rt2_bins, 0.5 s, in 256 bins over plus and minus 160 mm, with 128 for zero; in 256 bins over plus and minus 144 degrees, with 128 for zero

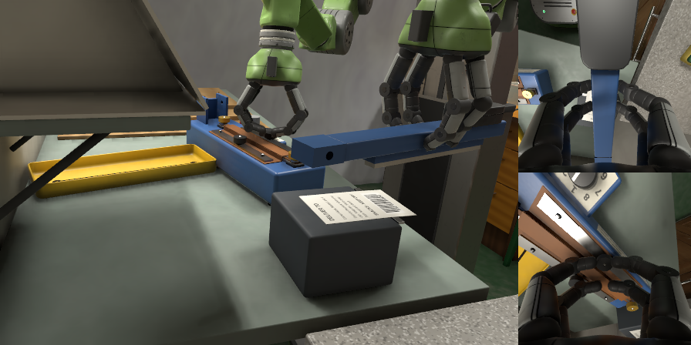R 504 95 75, 11 13 -99, -76 65 0, 17, tips 19 -17 131, 18 16 131, -18 12 129, -18 -12 129. L 482 396 160, 0 0 -100, 1 100 0, 29, tips 19 22 146, 18 -23 146, -18 -23 146, -18 22 146. Base. Camera 926 731 292, -50 -79 -35, -85 52 5

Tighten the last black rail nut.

0 131 114 128 128 128 72 252 128 130 126 128 126 126 128 125 126 128 131 126 128 128 128 128 128 128 226 128 128 128 128 128 128 128 128 128 128 128 128 128 128 128
